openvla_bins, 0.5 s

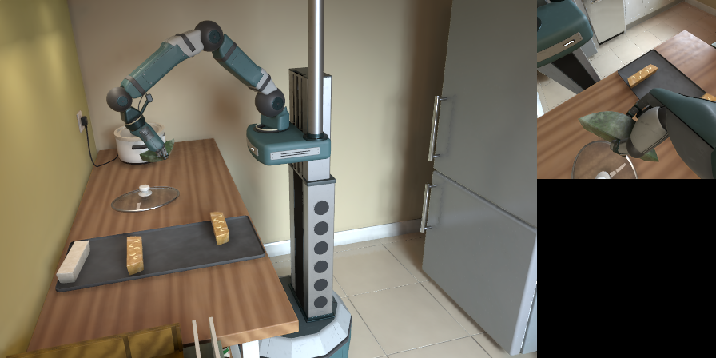R -373 -93 1495, 1 39 92, 63 71 -31, 24, tips 15 19 124, 15 72 125, 6 45 63. Base. Camera 711, -4 -92 -38

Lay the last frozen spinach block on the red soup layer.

109 108 169 133 180 176 25 129 128 128 128 128 128 128 128 128 128 128 128
